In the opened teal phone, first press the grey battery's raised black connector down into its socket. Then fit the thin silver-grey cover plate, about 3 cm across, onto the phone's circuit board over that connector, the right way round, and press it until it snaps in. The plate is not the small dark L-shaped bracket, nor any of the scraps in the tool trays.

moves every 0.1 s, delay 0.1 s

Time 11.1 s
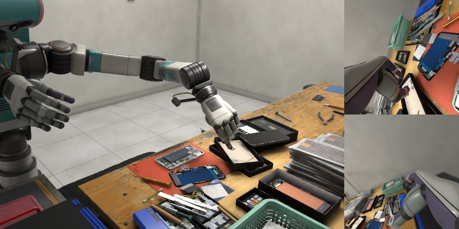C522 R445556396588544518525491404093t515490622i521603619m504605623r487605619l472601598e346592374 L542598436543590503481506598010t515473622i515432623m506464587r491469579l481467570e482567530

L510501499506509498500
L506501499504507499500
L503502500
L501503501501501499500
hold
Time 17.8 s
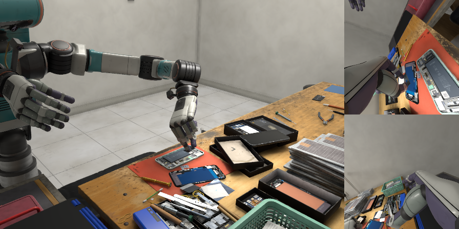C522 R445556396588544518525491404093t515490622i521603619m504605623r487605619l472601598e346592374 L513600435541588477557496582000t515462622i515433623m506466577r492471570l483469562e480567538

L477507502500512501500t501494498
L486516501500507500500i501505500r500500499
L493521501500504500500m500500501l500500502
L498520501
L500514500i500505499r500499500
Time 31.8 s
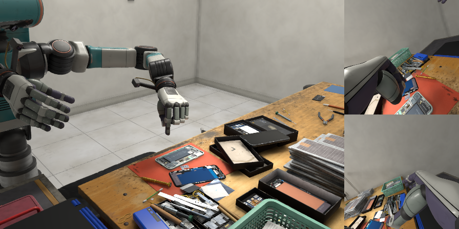C522 R445556396588544518525491404093t515490622i521603619m504605623r487605619l472601598e346591374 L499591438500592461462536585000t521455580i518450619m506464587r491468578l480468570e473561557

hold
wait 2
Lt499500504i499494502m500499503
Lt498507522i499482504m499494513r499498509l500500504
Lt495529539i500460503m498470531r498486531l498494519
Lt495545536i503455499m498448533r497454543l494466534
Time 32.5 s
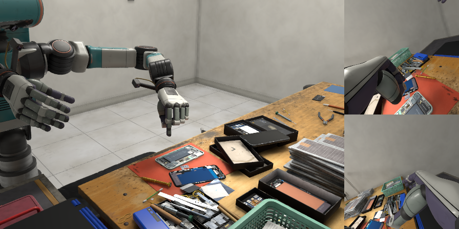C522 R445556396588544518525491404093t515490622i521603619m504605623r487605619l472601598e346591374 L499591438500592461462536585000t520457594i517438622m505460596r491468583l480468573e473561557

Lt496545520i503466496m499441521r497431530l491442526
Li504484497l492442509
Lt499515499i502494498r500475500l499466497
Lm500493499r500491498l501486495
Lr500494498l501492496
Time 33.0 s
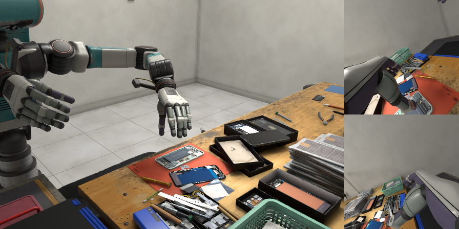C522 R445556396588544518525491404093t515490622i521603619m504605623r487605619l472601598e346591374 L499591438500592461462536585093t515507622i521397619m504397624r488400621l471404602e473561557

Lt500502500l500495497
Lr500497499
hold
hold
Ll500501501
hold
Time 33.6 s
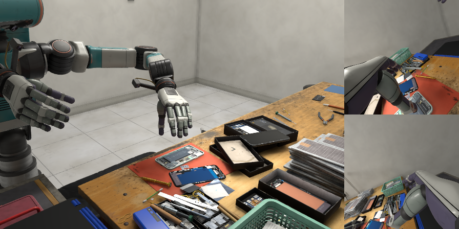C522 R445556396588544518525491404093t515490622i521603619m504605623r487605619l472601598e346591374 L499591438500592461462536585093t515510622i521397619m504395623r487394619l472399598e473561557

Ll500500501
Ll500499499
hold
hold
hold
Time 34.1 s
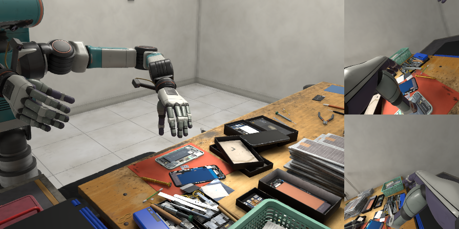C522 R445556396588544518525491404093t515490622i521603619m504605623r487605619l472601598e346591374 L499591438500592461462536585093t515510622i521397619m504395623r487394619l472398598e473561557

hold
hold
hold
hold
hold
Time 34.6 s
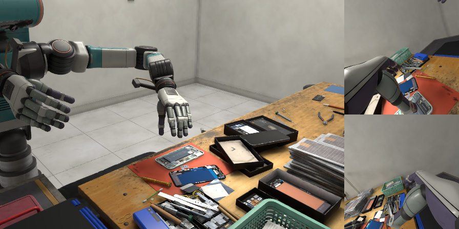C522 R445556396588544518525491404093t515490622i521603619m504605623r487605619l472601598e346591374 L499591438500592461462536585093t515510622i521397619m504395623r487394619l472398598e473561557

done
